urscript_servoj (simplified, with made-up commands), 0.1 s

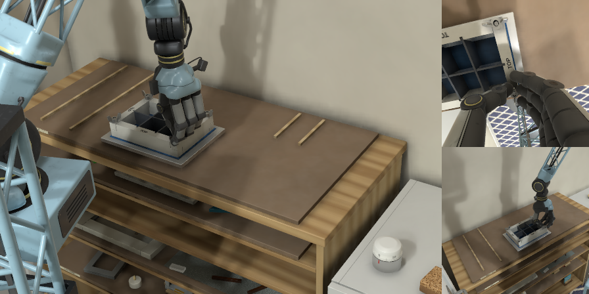R joints 36 35 24 123 -31 30 136, 570 -153 93, -3 -2 -100, -56 -83 3, 4, tips 0 -16 176, 30 -2 172, 0 11 178, -30 15 180. Torso joints 631. Camera -851 -687 1010, 80 25 -54, 25 -97 -6
servoj([0.6221, 0.6055, 0.4122, 2.1401, -0.5441, 0.5190, 2.3791])
rq_move(248)
set_thumb([0.000, -0.016, 0.176])
set_index([0.030, -0.002, 0.172])
set_middle([0.000, 0.011, 0.178])
set_ring([-0.030, 0.015, 0.180])
set_torso([0.631])

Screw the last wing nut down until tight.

servoj([0.6310, 0.6005, 0.4252, 2.1416, -0.5510, 0.5256, 2.3423])
rq_move(219)
set_thumb([0.000, -0.026, 0.175])
set_index([0.030, 0.017, 0.177])
set_middle([0.000, 0.020, 0.178])
set_ring([-0.030, 0.021, 0.178])
